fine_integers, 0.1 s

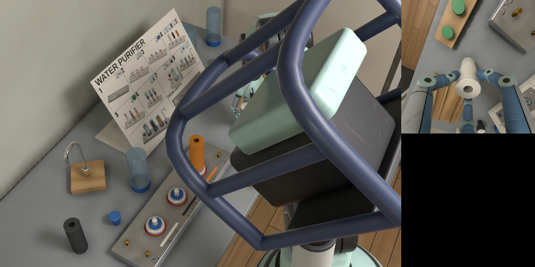R 341 -438 101, 0 0 -100, 100 5 0, 35, tips 0 -25 146, 22 12 146, -22 13 146. Base. Camera -69 547 1189, 34 -57 -75, -86 -50 0
34116,-43773,10092,-21633,-22773,-76,3475,0,-2511,14578,2219,1250,14602,-2226,1252,14600,0,0,0

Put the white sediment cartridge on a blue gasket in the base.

34092,-43556,11592,-21417,-22943,55,2002,0,-1033,13957,333,232,13707,-433,244,13714,-8,-14,0
